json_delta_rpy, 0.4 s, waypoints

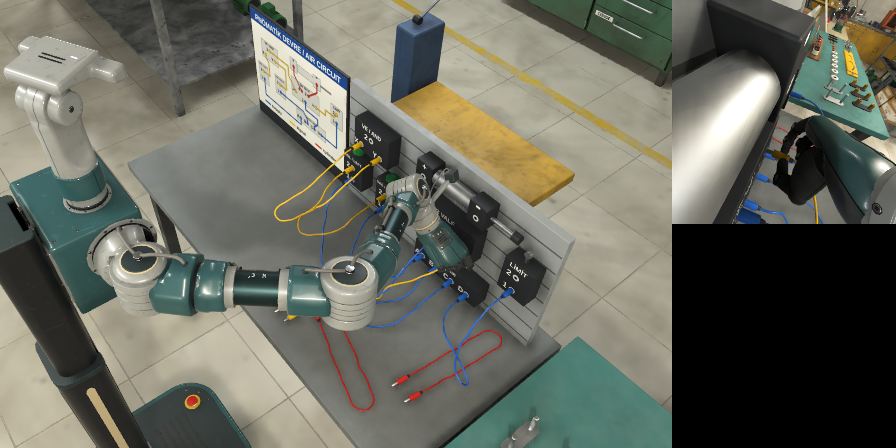R 676 -331 174, 33 7 -94, -2 -100 -8, 1, tips 18 35 106, 21 56 108, 7 45 62, -10 43 55, -22 42 51. Base. Camera -76 -871 1277, 41 53 -74, 79 -61 0

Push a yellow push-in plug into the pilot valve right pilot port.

{"arm": {"position": {"x": 6.3, "y": 1.6, "z": 1.1}, "rotation": {"roll": 0.1, "pitch": 0.1, "yaw": -0.8}, "grip": 0.00, "thumb": {"thumb_x": 3.2, "thumb_y": 17.0, "thumb_z": -9.5}, "index": {"index_x": 2.0, "index_y": -17.6, "index_z": -12.4}, "middle": {"middle_x": 0.0, "middle_y": 0.1, "middle_z": 0.0}, "ring": {"ring_x": -0.1, "ring_y": 0.1, "ring_z": -0.2}, "little": {"little_x": 0.3, "little_y": -0.1, "little_z": 0.3}}, "base": {"forward": -0.1, "left": 0.0, "turn_left": 0.0}}
